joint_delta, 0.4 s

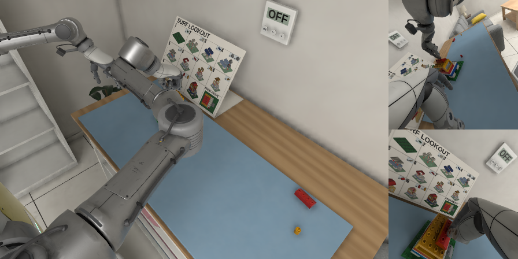R joints 89 10 -76 76 52 -96 104, 707 132 962, 0 0 -100, 92 -39 0, 0, tips 18 45 134, 18 56 136, 7 47 73, -11 45 64. L joints 46 81 -39 106 110 -64 -35, 593 377 945, 0 0 -100, -41 91 0, 52, tips 11 -4 134, 16 -97 135, 7 -47 80, -11 -43 71. Torso joints 659. Base. Camera 182 -453 1585, 51 46 -73, 66 -75 0

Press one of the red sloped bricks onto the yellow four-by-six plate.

R491560512572507473507500t499493500i499507500m500500507r500498508 L500504501506500501503501t500501500i500500500m499500499r500500500 B500500500
